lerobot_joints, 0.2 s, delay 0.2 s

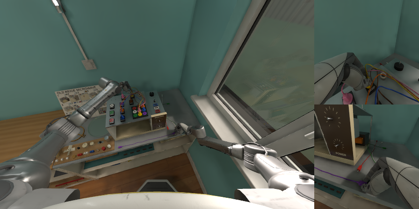R joints 26 38 -73 61 -28 9 118, 556 -161 776, -13 48 -86, 96 27 0, 0, tips 17 39 134, 17 61 135, 7 48 68, -11 47 60. L joints 39 36 -35 80 48 -50 41, 781 214 1050, 3 -44 -90, -100 0 -3, 0, tips 17 -40 135, 17 -61 137, 7 -49 68, -11 -46 60. Torso joints 940. Base. Head 0 49. Camera 132 -1 1636, 66 0 -75, 0 -100 0
{"right_j1.pos": 25.8, "right_j2.pos": 37.5, "right_j3.pos": -72.6, "right_j4.pos": 61.3, "right_j5.pos": -28.4, "right_j6.pos": 8.6, "right_j7.pos": 118.0, "right_grip.pos": 0, "right_thumb_x.pos": 16.6, "right_thumb_y.pos": 38.8, "right_thumb_z.pos": 134.4, "right_index_x.pos": 17.2, "right_index_y.pos": 61.2, "right_index_z.pos": 135.3, "right_middle_x.pos": 7.3, "right_middle_y.pos": 48.3, "right_middle_z.pos": 67.9, "right_ring_x.pos": -10.7, "right_ring_y.pos": 46.9, "right_ring_z.pos": 60.2, "left_j1.pos": 39.4, "left_j2.pos": 36.1, "left_j3.pos": -34.8, "left_j4.pos": 80.3, "left_j5.pos": 48.4, "left_j6.pos": -49.8, "left_j7.pos": 41.3, "left_grip.pos": 0, "left_thumb_x.pos": 16.7, "left_thumb_y.pos": -40.0, "left_thumb_z.pos": 134.8, "left_index_x.pos": 17.1, "left_index_y.pos": -61.3, "left_index_z.pos": 136.6, "left_middle_x.pos": 7.2, "left_middle_y.pos": -48.5, "left_middle_z.pos": 67.8, "left_ring_x.pos": -10.7, "left_ring_y.pos": -46.2, "left_ring_z.pos": 60.1, "t1.pos": 940.4, "forward.pos": 0.0, "left.pos": 0.0, "turn_left.pos": 0.0, "pan.pos": 0.0, "tilt.pos": 48.7}

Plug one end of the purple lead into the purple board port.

{"right_j1.pos": 25.8, "right_j2.pos": 37.4, "right_j3.pos": -72.6, "right_j4.pos": 61.2, "right_j5.pos": -28.4, "right_j6.pos": 8.6, "right_j7.pos": 117.9, "right_grip.pos": 0, "right_thumb_x.pos": 18.1, "right_thumb_y.pos": 56.1, "right_thumb_z.pos": 128.4, "right_index_x.pos": 20.3, "right_index_y.pos": 43.7, "right_index_z.pos": 128.5, "right_middle_x.pos": 7.2, "right_middle_y.pos": 48.1, "right_middle_z.pos": 68.0, "right_ring_x.pos": -10.6, "right_ring_y.pos": 46.2, "right_ring_z.pos": 60.5, "left_j1.pos": 39.5, "left_j2.pos": 36.1, "left_j3.pos": -34.9, "left_j4.pos": 80.1, "left_j5.pos": 48.4, "left_j6.pos": -50.2, "left_j7.pos": 41.3, "left_grip.pos": 0, "left_thumb_x.pos": 20.5, "left_thumb_y.pos": -73.5, "left_thumb_z.pos": 119.2, "left_index_x.pos": 24.2, "left_index_y.pos": -26.5, "left_index_z.pos": 119.4, "left_middle_x.pos": 7.1, "left_middle_y.pos": -48.5, "left_middle_z.pos": 68.4, "left_ring_x.pos": -10.6, "left_ring_y.pos": -46.0, "left_ring_z.pos": 60.3, "t1.pos": 939.8, "forward.pos": -0.1, "left.pos": 0.0, "turn_left.pos": 0.0, "pan.pos": -0.1, "tilt.pos": 48.7}
